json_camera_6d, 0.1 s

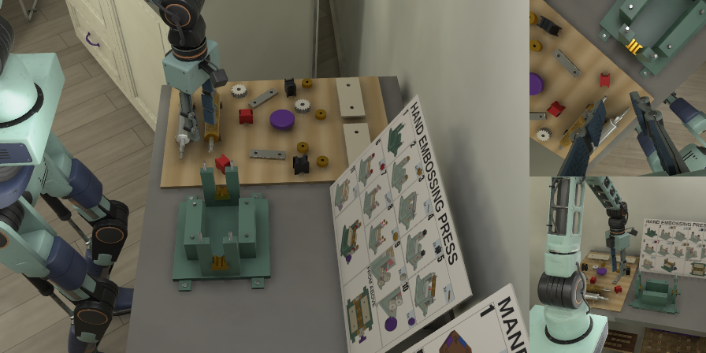R -128 -108 1266, 4 65 76, -54 65 -53, 44. Base. Camera 1046, -3 -65 -76
{"arm": {"position": [-0.128, -0.108, 1.266], "rotation": [0.841, 0.390, -0.375, -0.540, 0.650, -0.534], "gripper": 0.044}, "base": [0.000, 0.000, 0.000]}

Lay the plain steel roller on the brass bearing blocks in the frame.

{"arm": {"position": [-0.147, -0.131, 1.311], "rotation": [0.657, 0.555, -0.509, -0.753, 0.516, -0.409], "gripper": 0.044}, "base": [0.000, 0.000, 0.000]}
